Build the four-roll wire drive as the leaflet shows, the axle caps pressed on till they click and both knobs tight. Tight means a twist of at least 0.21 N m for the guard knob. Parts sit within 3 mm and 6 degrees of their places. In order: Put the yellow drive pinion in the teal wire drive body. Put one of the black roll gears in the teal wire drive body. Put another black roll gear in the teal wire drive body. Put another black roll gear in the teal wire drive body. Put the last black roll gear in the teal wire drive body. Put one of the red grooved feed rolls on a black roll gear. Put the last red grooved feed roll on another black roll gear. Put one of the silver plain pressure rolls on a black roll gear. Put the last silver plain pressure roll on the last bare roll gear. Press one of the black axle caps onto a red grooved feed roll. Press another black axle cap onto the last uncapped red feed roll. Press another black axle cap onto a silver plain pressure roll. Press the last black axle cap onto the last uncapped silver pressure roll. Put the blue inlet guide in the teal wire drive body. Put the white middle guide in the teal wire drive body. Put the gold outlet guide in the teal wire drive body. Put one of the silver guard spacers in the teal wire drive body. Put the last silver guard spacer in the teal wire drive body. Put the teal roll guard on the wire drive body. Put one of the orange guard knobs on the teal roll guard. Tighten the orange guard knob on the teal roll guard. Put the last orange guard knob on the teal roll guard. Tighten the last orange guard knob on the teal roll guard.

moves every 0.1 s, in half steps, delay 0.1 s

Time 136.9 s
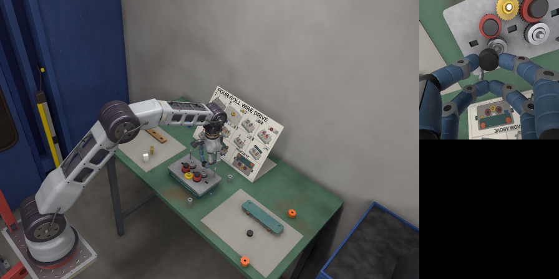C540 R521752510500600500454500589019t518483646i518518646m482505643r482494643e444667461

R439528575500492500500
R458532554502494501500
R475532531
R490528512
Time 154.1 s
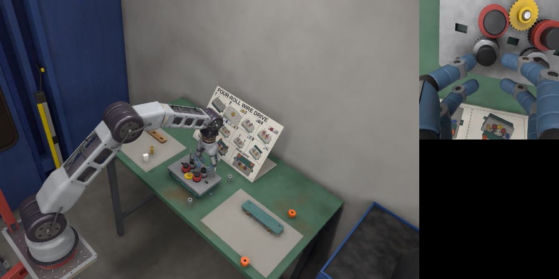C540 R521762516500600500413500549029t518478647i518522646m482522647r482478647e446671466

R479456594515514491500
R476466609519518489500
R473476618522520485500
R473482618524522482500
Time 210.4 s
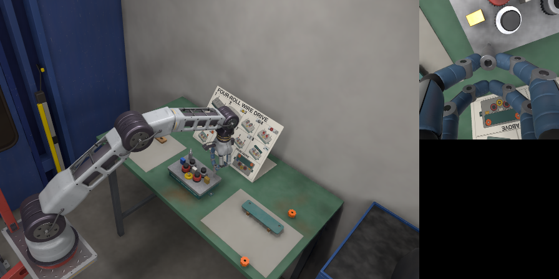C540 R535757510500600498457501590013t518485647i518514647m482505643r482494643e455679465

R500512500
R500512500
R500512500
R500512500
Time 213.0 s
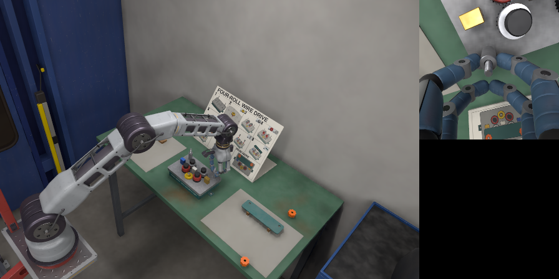C540 R535766510500600498457501590016t519484647i518516647m482507644r482492644e456681465

Rt500496500i500504500m500504500r500496500
Rt500495500i500505500
Rt500497500i500504500m500505501r500495501
Rt500501500i500501500m500507502r500494502
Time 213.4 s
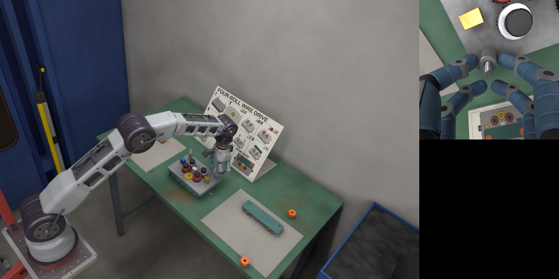C540 R535766510500600498457501590024t519479647i518519647m482510644r482489644e456681465

Rt500502500m500507502r500494502
Rm500506502r500495502
Rm500504501r500496501
R500498500
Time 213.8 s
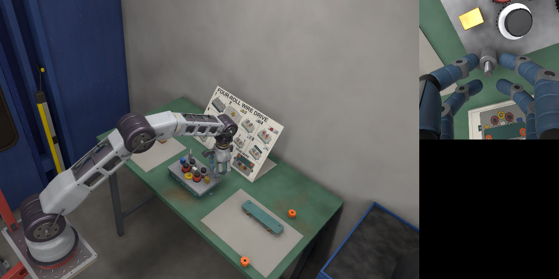C540 R535766510500600498457501590023t519481647i518520647m482517646r482483646e456681465

hold
Rm500501500
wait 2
R500482500t500498499i500502499m500503500r500497500
R500460500t500494499i500505499m500506500r500494500
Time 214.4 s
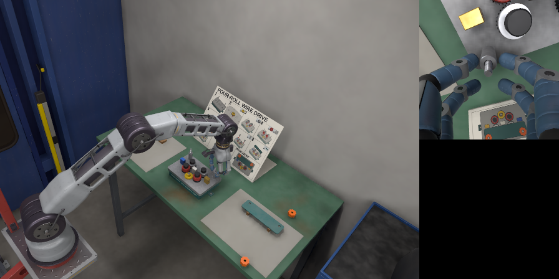C540 R535766510500600498457501590023t519481647i518520647m482519646r482481646e456681465

R500436500t500491500i500509500m500509500r500491500
R500428500t500489500i500511500m500511500r500489500
R500434500t500489500i500512500m500512500r500488500
R500452500t500489500i500512500m500512500r500488500
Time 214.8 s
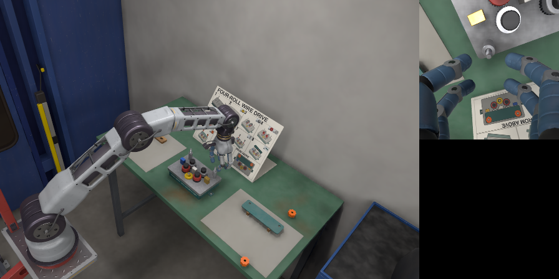C540 R535753510500600498457501590043t519470646i518529647m482529646r482471646e454678464

R500476500t500490500i500510500m500510500r500490500
Ri500507500m500507500r500493500
R502500501t500497500
hold
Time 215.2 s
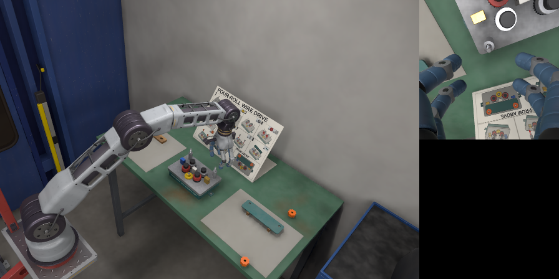C540 R535748510500600498457501590065t519459646i518540647m482540646r482460646e454677464

R500500500
B500499500
B499493500
B499482500
B500468500
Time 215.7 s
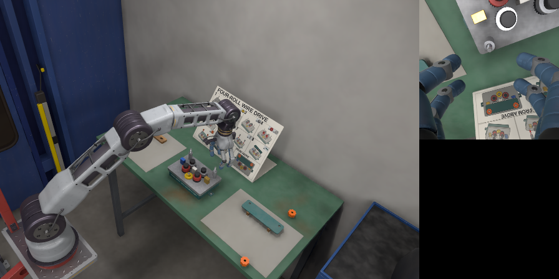C540 R536748509500600498457501590066t519459646i518541646m482541646r482459646e454678464

B500455499
B499445499
B499438499
B499434500
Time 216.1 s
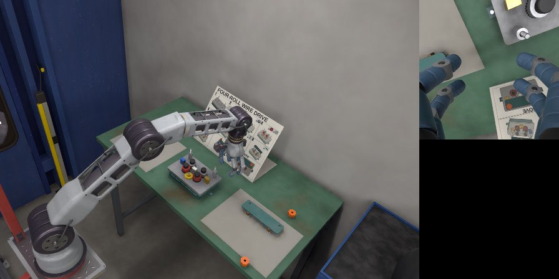C540 R548748497500600498457502590066t519459646i518541646m482541646r482459646e466678452

B499434499
B500437499
B500443499
B499451500
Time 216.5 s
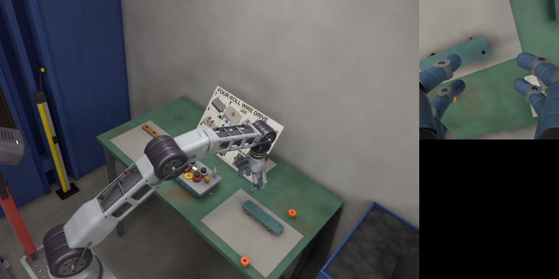C540 R568748478500600498457501590066t519459646i518541646m482541646r482459646e486678433

B499461500
B500474500
B500487500
hold
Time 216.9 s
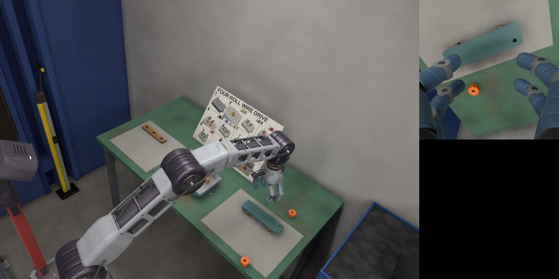C540 R580748466500600499457501590066t519459646i518541646m482541646r482459646e498678420

hold
hold
hold
hold
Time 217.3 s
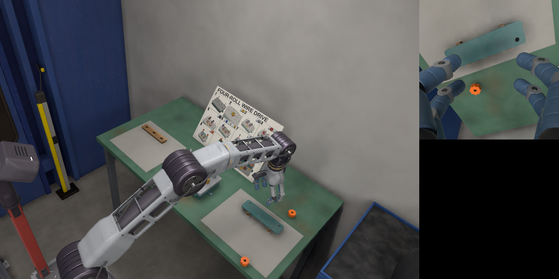C540 R580748465500600498457501590066t519459646i518541646m482541646r482459646e499678420

R501516498500518500500
R503532495500538500500
R503546492500554500500
R503548492500566500500
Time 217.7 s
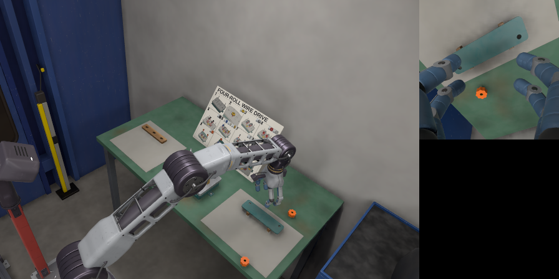C540 R581752465500600498473501596066t519459646i518541646m482541646r482459646e499678420

R503548495502572501500
R503548495502572501500
R502546494501572498500
R502548494500572500500
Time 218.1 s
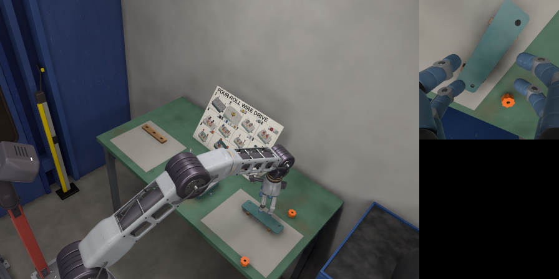C540 R581762463499600500523501597066t519459646i518541646m482541646r482459646e501680420

R503548492500566500500
R504548493500558500500
R503536495499544497500
R501526498500528500500
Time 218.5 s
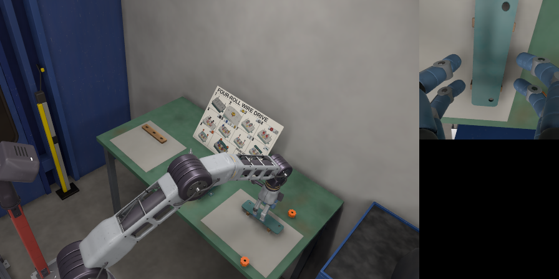C540 R582772462499600500563500577066t519459646i518541646m482541646r482459646e502682420

R500514500500514500500
hold
hold
hold
hold
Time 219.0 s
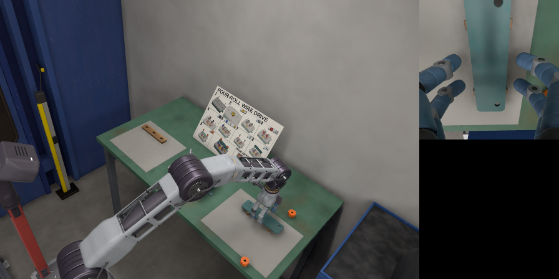C540 R582775462500600500570500571066t519459646i518541646m482541646r482459646e503683420

hold
R500508500i500499500m500499500r500501500
R500516500t500507499i500490499m500490499r500510499
R502524501t500502500i500499500m500499500r500501500
R502522501t500505500i500494500m500494500r500506500
R500518500t500499501i500502501m500502501r500497501
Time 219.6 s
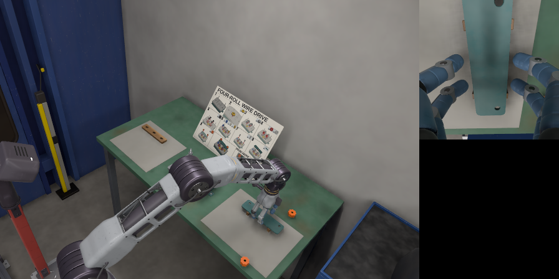C540 R582777462500600500570500571057t519463646i518536646m482536646r482464646e504684420

R498512499
R500508500
Rr500499500
hold
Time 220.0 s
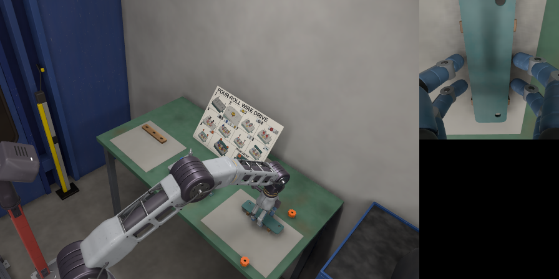C540 R582780462500600500570500571059t519462647i518537647m482537647r482462647e504685421

hold
Rt500504500i500496500m500496500r500504500
Rt500507500i500493500m500493500r500507500
Rt500510500i500489500m500490500r500510500
Rt500505500i500494500m500494500r500505500
Rt500502499i500497499m500498499r500502499
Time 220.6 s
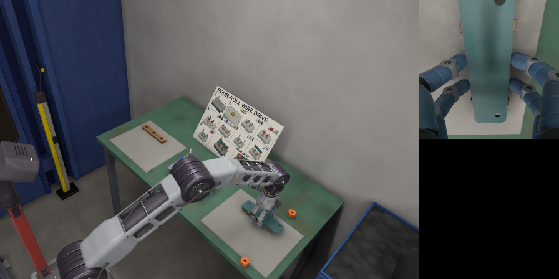C540 R582780462500600500570500571049t519467647i518533647m482533647r482467647e504685421

Rt500514496i500480494m500480494r500519495
Rt500527490i500463485m500463485r500536486
Rt500535486i500453477m500453477r500547478
hold
hold
Rr500545479
hold
R499498502
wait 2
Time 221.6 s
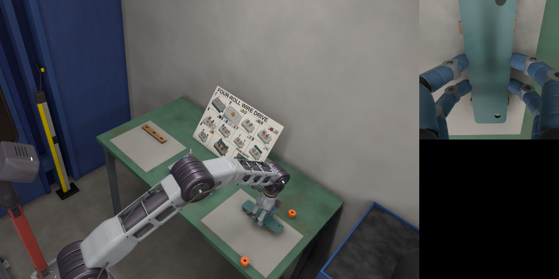C540 R582780462500600500570500571045t519470646i518531646m482531646r482470646e504685421

hold
R500480500
R499460502
R491432506
R480418516
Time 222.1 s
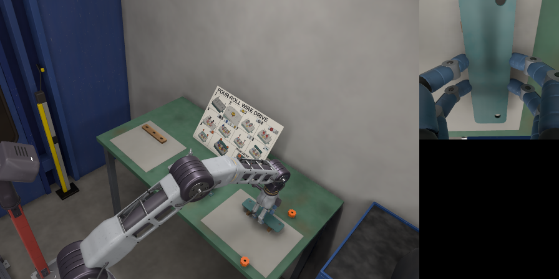C540 R582777462500600500570500571045t519470646i518531646m482531646r482470646e503684420

R459410533
R441420550
R423438564
R415458569
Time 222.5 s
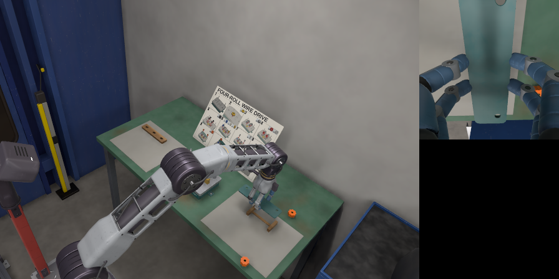C540 R574760469500600500570500571045t519470646i518531646m482531646r482470646e496676421

R409474574
R409482574
R408492576
R408498576
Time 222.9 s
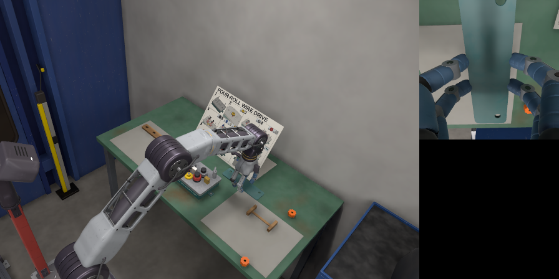C540 R557753484500600500570500571045t519470646i518531646m482531646r482470646e485669426

R405500577
R406500575
R408502576
R409504574
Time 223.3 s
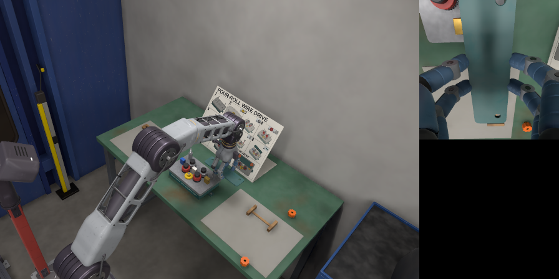C540 R538753500500600500570500571045t519470646i518531646m482531646r482470646e476667433

R415504569
R427504557
R447504544
R463504531
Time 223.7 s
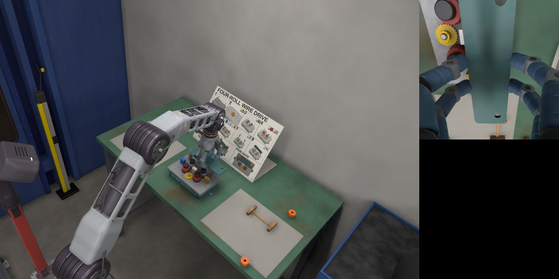C540 R521754514500600500570500571045t519470646i518531646m482531646r482470646e468668440

R479506517
R490508508
hold
hold
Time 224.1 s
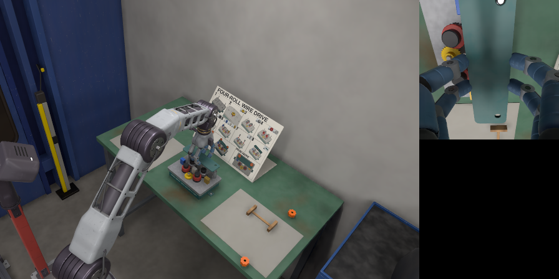C540 R515756519500600500570500571045t519470646i518531646m482531646r482470646e466669442

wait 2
R500500500
R502504501502498501500
R503508499
R503510499
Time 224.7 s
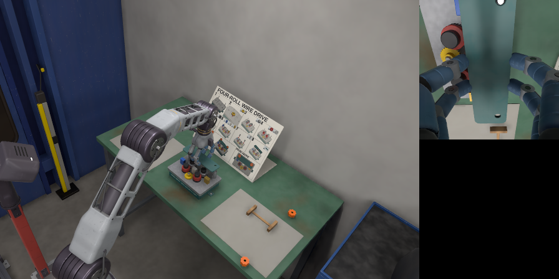C540 R515756519500600500570500572045t519470646i518531646m482531646r482470646e467669442

R502510501
R500510500
R500510500
R500510500
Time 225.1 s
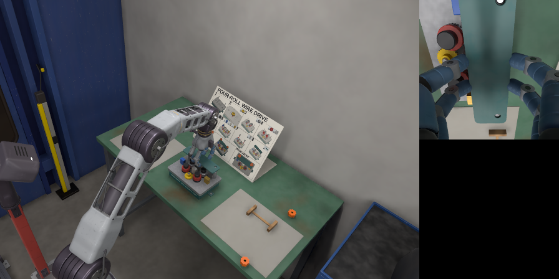C540 R516758519499600501570500572045t519470646i518531646m482531646r482470646e467669443

R500512500
R500510500
R500510500
R500510500
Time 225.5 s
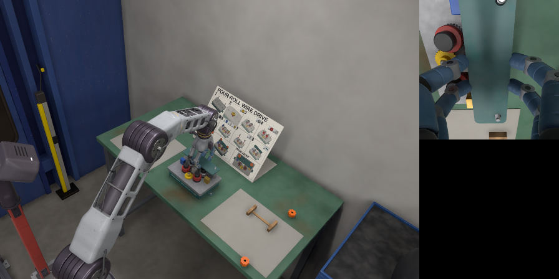C540 R516761519500600501570500572045t519470646i518531646m482531646r482470646e467670443

R500510500
R500510500
R500508500
R500506500
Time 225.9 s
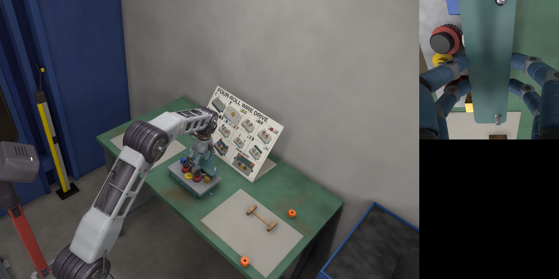C540 R516763519500600501569500572045t519470646i518531646m482531646r482470646e468671444

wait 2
Rt500519494i500472491m500472491r500527491
Rt500502500i500497500m500497500r500503500
Rt500499500i500501500m500500501r500500501
Rm500501500r500499500
Rt500500499
Rt500499500i500500499m500500499
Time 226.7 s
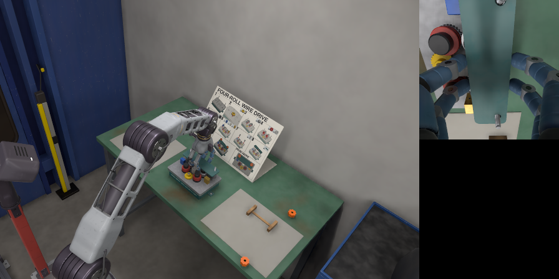C540 R516764519500600501569500572050t519467646i518533647m482533647r482467647e468671444

Rt500498500i500502500m500502500r500498500
R500500500t500498500m500502500r500498500
hold
R500498500
hold
R500498500
R500498500
hold
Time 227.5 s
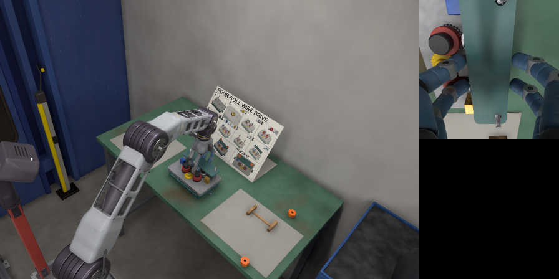C540 R516764519500600501569500572054t519465646i518535646m482535646r482465646e468671444

hold
hold
R504482498t500502500i500497500m500497500r500503500
R510462495498498499500t500504500i500496500m500496500r500504500
R533446486497494498500i500496500m500496500
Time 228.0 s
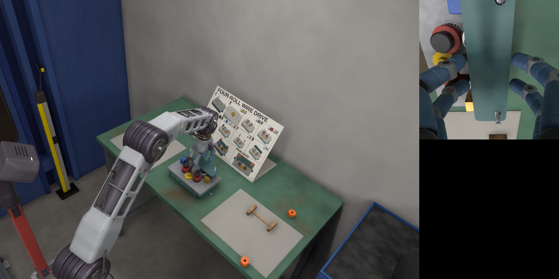C540 R516761519500600501569500572052t519466646i518534647m482534646r482466646e468670443

R557446475497490498500t500507499i500489498m500489498r500511498
R582460462496484495500t500500501i500499500m500499500r500501500
R599478455495480492500t500504500i500494499m500494499r500506499
R608500451492476490500t500498501i500504501m500504501r500496501
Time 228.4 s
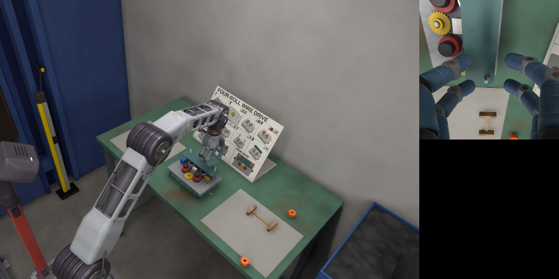C540 R529751513502600498563500578041t519470646i518527646m482528646r482473646e471670440

R608510451493474488500
R605520452493472488500
R607524450494472487500
R607528450494470487500
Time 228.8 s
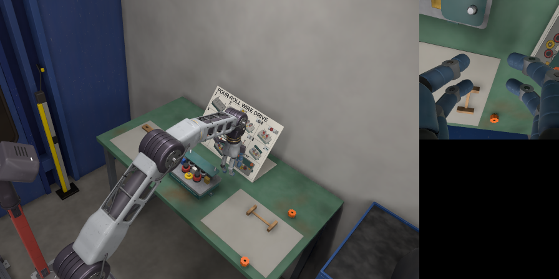C540 R551754502510599494547500588045t519469647i518530647m482530646r482470646e480674438

R607528450494470487500
R605530452495470485500
R605530452498470484500
R604530451498470484500
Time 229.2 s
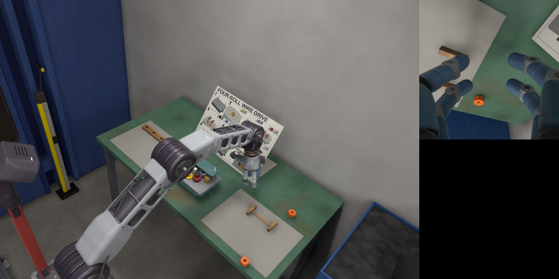C540 R573760491521598494527500596045t519469647i518530647m482531646r482470646e490680435

R607530450497472486500
R605530452499474487500
R607532450499474487500
R604530451502476487500
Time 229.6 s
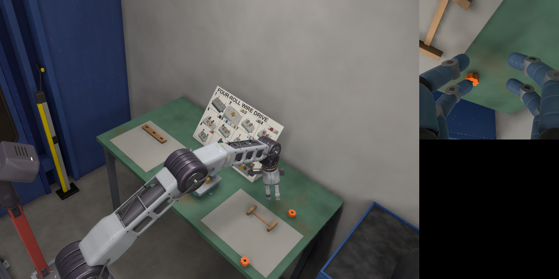C540 R595766481529596498507500600045t519469647i518530647m482531646r482470646e499686431

R600528453500478488500
R581524460501484491500
R561522473500490493500
R540514483501494496500
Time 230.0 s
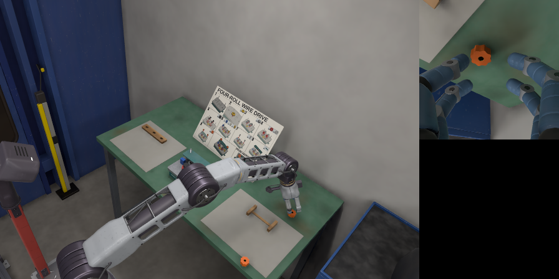C540 R614772471536593502493500600045t519469647i518530647m482531646r482470646e509696426

R526514489499496497500
hold
hold
hold
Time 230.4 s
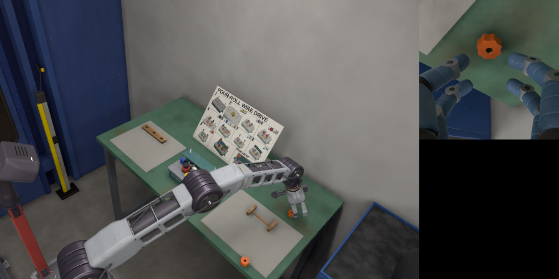C540 R619774469537593503491500600045t519469647i518530647m482531646r482470646e513701424

R500500500
R500502500t500502500i500498500m500499500r500502500
R500508500t500503499i500496499m500496499r500504499
R502518501t500512497i500484496m500484496r500516496
R502524501t500502500i500498500m500498500r500502500
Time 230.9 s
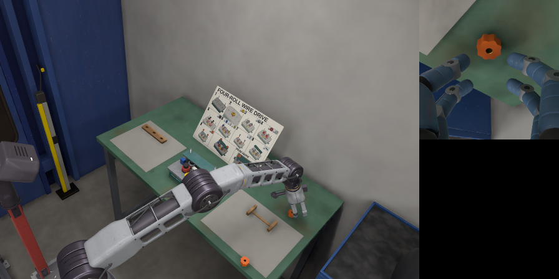C540 R619774469537593503491500600042t519471647i518529646m482530646r482471646e513701424

R500526500t500506499i500491498m500491498r500509498
R500522500t500495502i500507502m500506502r500493502
R500518500
Ri500507502
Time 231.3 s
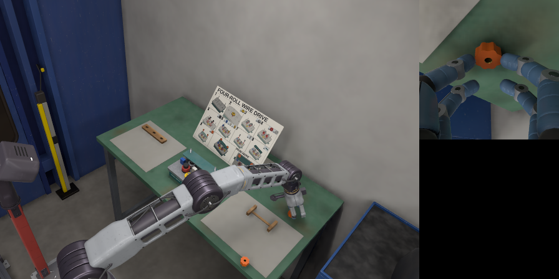C540 R619779469537593503491500600030t519476646i518522645m482521645r482479645e513703425

Ri500503501r500497501
R500500500
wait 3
Rt500504500i500496500m500497500r500504500
Rt500508500i500492500m500494500r500507500
